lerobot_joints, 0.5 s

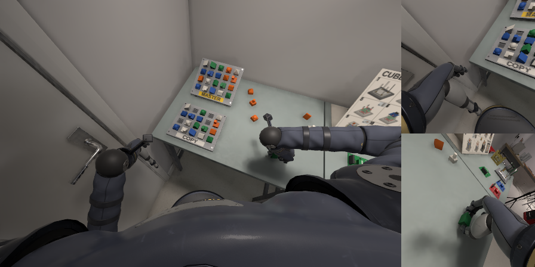R joints 41 69 -88 125 40 -102 167, 286 -387 26, 0 0 -100, -21 -98 0, 24, tips 15 27 124, 23 66 125, 6 66 125, -10 41 64, -21 39 58. L joints -14 13 -14 140 1 -93 49, 355 154 93, -5 -32 -94, -91 -37 17, 96, tips 15 12 123, 21 -106 124, 4 -106 125, -13 -107 122, -28 -104 102. Torso joints 739. Base. Camera 114 -11 652, 47 -8 -88, -17 -99 0
{"right_j1.pos": 41.2, "right_j2.pos": 69.3, "right_j3.pos": -88.1, "right_j4.pos": 125.1, "right_j5.pos": 40.0, "right_j6.pos": -102.2, "right_j7.pos": 167.5, "right_grip.pos": 25, "right_thumb_x.pos": 15.2, "right_thumb_y.pos": 27.3, "right_thumb_z.pos": 123.8, "right_index_x.pos": 23.4, "right_index_y.pos": 66.4, "right_index_z.pos": 124.7, "right_middle_x.pos": 6.4, "right_middle_y.pos": 66.2, "right_middle_z.pos": 124.7, "right_ring_x.pos": -9.8, "right_ring_y.pos": 40.6, "right_ring_z.pos": 64.5, "right_little_x.pos": -21.3, "right_little_y.pos": 39.3, "right_little_z.pos": 58.3, "left_j1.pos": -14.1, "left_j2.pos": 13.1, "left_j3.pos": -14.5, "left_j4.pos": 139.8, "left_j5.pos": 0.8, "left_j6.pos": -92.6, "left_j7.pos": 48.6, "left_grip.pos": 100, "left_thumb_x.pos": 15.0, "left_thumb_y.pos": 12.0, "left_thumb_z.pos": 123.1, "left_index_x.pos": 21.1, "left_index_y.pos": -105.7, "left_index_z.pos": 124.2, "left_middle_x.pos": 4.0, "left_middle_y.pos": -106.2, "left_middle_z.pos": 125.3, "left_ring_x.pos": -12.6, "left_ring_y.pos": -106.9, "left_ring_z.pos": 121.5, "left_little_x.pos": -28.2, "left_little_y.pos": -104.4, "left_little_z.pos": 102.2, "t1.pos": 739.4, "forward.pos": 0.0, "left.pos": 0.0, "turn_left.pos": 0.0}

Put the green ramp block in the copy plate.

{"right_j1.pos": 48.0, "right_j2.pos": 69.2, "right_j3.pos": -87.0, "right_j4.pos": 130.8, "right_j5.pos": 44.3, "right_j6.pos": -109.0, "right_j7.pos": 164.6, "right_grip.pos": 9, "right_thumb_x.pos": 16.9, "right_thumb_y.pos": 42.7, "right_thumb_z.pos": 119.3, "right_index_x.pos": 22.7, "right_index_y.pos": 59.1, "right_index_z.pos": 123.3, "right_middle_x.pos": 6.3, "right_middle_y.pos": 59.0, "right_middle_z.pos": 122.3, "right_ring_x.pos": -9.7, "right_ring_y.pos": 40.2, "right_ring_z.pos": 58.5, "right_little_x.pos": -20.4, "right_little_y.pos": 39.2, "right_little_z.pos": 54.3, "left_j1.pos": -14.1, "left_j2.pos": 13.1, "left_j3.pos": -14.4, "left_j4.pos": 139.7, "left_j5.pos": 0.9, "left_j6.pos": -92.6, "left_j7.pos": 48.6, "left_grip.pos": 100, "left_thumb_x.pos": 15.0, "left_thumb_y.pos": 12.0, "left_thumb_z.pos": 123.1, "left_index_x.pos": 21.1, "left_index_y.pos": -105.7, "left_index_z.pos": 124.2, "left_middle_x.pos": 4.0, "left_middle_y.pos": -106.2, "left_middle_z.pos": 125.3, "left_ring_x.pos": -12.6, "left_ring_y.pos": -106.9, "left_ring_z.pos": 121.5, "left_little_x.pos": -28.2, "left_little_y.pos": -104.4, "left_little_z.pos": 102.2, "t1.pos": 739.2, "forward.pos": -0.2, "left.pos": -0.1, "turn_left.pos": 0.0}
